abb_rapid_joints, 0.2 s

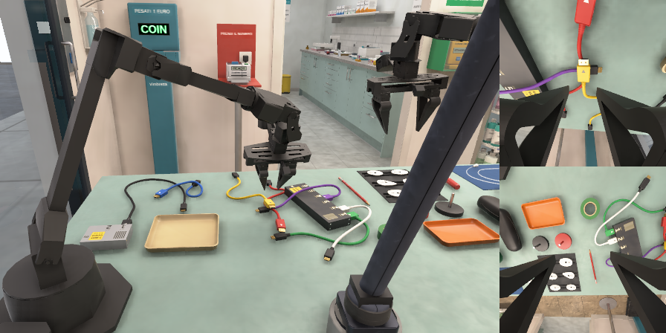R joints 52 11 73 -4 98 49, 323 -161 237, 3 -8 -100, -4 100 -8, 66. L joints 57 24 87 -19 66 77, 371 107 77, 30 10 -95, -23 97 3, 33. Camera -354 178 426, 92 -2 -38, -2 -100 1
T_ROB_R: MoveAbsJ [51.7,11.2,73.2,-4.4,98.3,48.9], vmax, fine, tool0;
T_ROB_R: g_MoveTo 66.0;
T_ROB_L: MoveAbsJ [56.8,24.2,86.5,-19.3,65.7,77.5], vmax, fine, tool0;
T_ROB_L: g_MoveTo 33.0;

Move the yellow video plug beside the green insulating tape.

T_ROB_L: MoveAbsJ [56.4,26.1,86.5,-19.7,64.6,79.3], vmax, fine, tool0;
T_ROB_L: g_MoveTo 33.4;
